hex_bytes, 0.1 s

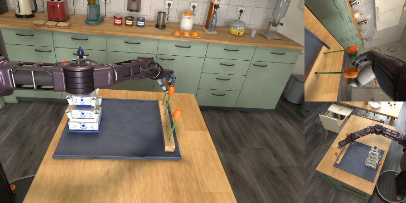R 120 480 872, 52 85 -1, 35 -20 91, 38, tips 13 14 105, 20 65 105, 5 65 105, -8 34 55, -18 33 50. Base. Camera 1534, 5 54 84, 100 -9 0

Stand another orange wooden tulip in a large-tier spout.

7F680081D8017F181D932800800800800800800800800800800800800800800800800800800
